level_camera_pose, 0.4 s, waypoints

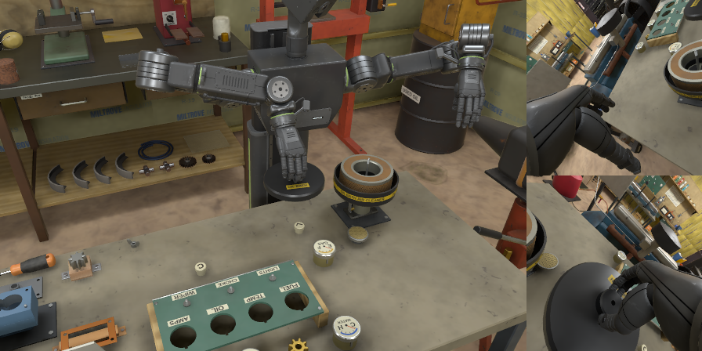R 80 650 945, -1 100 0, 35 0 -94, 35, tips 12 17 104, 18 64 105, 3 64 106, -11 58 102, -23 59 92. L 511 558 1075, -1 100 0, 18 0 98, 81, tips 13 7 104, 18 -86 105, 3 -86 105, -11 -86 102, -23 -84 88. Base. Camera 850, 0 57 82, 100 0 0
R520662486499600500535500406035t500500500i500500500m500500500r500500500l500500500 L628640519499600500518500598081t500500500i500500500m500500500r500500500l500500500 B500500500

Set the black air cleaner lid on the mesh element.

R558649501500600500542500409020t501521494i500487498m501491498 L628640519499600500518500598080l499499500
